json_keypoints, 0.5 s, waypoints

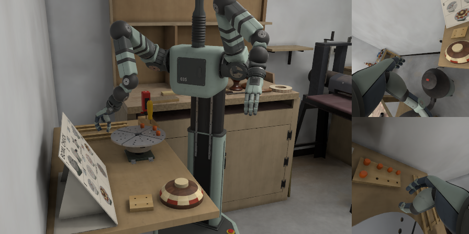R 409 -305 131, -1 0 -100, 1 -100 0, 33, tips 13 17 104, 20 62 105, 6 62 105, -8 34 55. L 416 352 319, -1 1 -100, -98 -18 0, 81, tips 13 31 88, 18 -110 90, 4 -111 90, -11 -111 88. Base. Camera 1505 608 654, -85 -42 -32, -45 89 1
{"right": {"points": [410.3, -304.9, 250.6, 409.0, -278.7, 130.5, 409.5, -331.4, 130.6], "thumb": [12.7, 16.7, 104.2], "index": [19.7, 61.9, 105.0], "middle": [5.5, 62.1, 104.9], "ring": [-8.3, 33.7, 55.0]}, "left": {"points": [416.5, 351.6, 438.5, 366.4, 343.2, 318.7, 465.4, 361.2, 318.3], "thumb": [12.8, 31.2, 88.5], "index": [18.1, -110.3, 89.6], "middle": [3.7, -111.1, 90.3], "ring": [-10.7, -110.7, 88.2]}, "base": [0.0, 0.0, 0.000]}

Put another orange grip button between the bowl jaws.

{"right": {"points": [507.4, -364.7, 201.8, 490.9, -343.1, 82.0, 522.1, -385.7, 81.7], "thumb": [12.8, 15.9, 104.1], "index": [20.3, 62.6, 104.7], "middle": [5.5, 62.4, 104.7], "ring": [-8.3, 33.5, 54.9]}, "left": {"points": [416.7, 350.6, 438.6, 366.6, 342.4, 318.8, 465.5, 360.4, 318.4], "thumb": [12.8, 31.4, 88.4], "index": [18.1, -110.8, 89.8], "middle": [3.7, -110.4, 90.6], "ring": [-10.6, -110.9, 88.1]}, "base": [0.1, -0.1, 0.000]}
